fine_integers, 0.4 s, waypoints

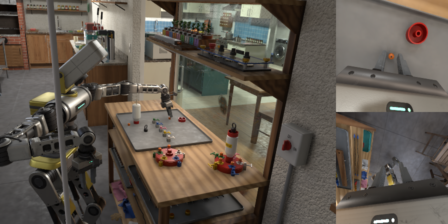R 297 -362 101, 0 0 -100, -50 -87 0, 37. L 488 666 39, 26 15 -95, 48 -88 0, 30. Base. Camera 736 -1314 796, -12 93 -35, 99 15 5
29723,-36159,10143,30348,-8120,-4,3681,48756,66612,3895,-29373,-7433,-4515,2983,0,0,0

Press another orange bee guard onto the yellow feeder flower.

29769,-36085,10150,30330,-8132,-40,3681,48746,66610,2249,-29401,-7389,-4550,2983,0,2,3
